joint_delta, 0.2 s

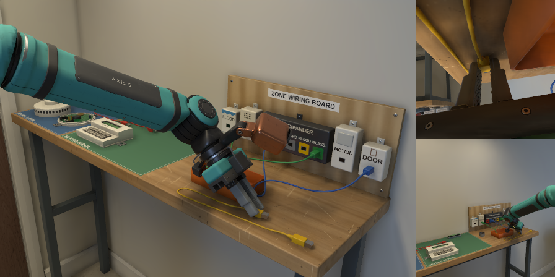R joints 29 0 115 -49 57 92, 536 -423 19, -8 -68 -73, 99 -11 -1, 13. Camera -162 -640 447, 85 39 -36, 43 -91 1

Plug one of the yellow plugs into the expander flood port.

R511482485537463390487
